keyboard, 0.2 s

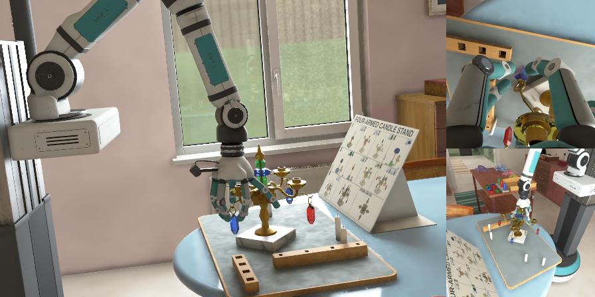R -8 408 1364, -6 100 -8, 57 10 81, 158, tips 0 -26 146, 23 -7 147, 69 95 129, -69 95 129, -23 -7 147. Base. Camera 543, -2 17 99, 100 9 0

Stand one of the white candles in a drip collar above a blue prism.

> d2 r37 w3 x1
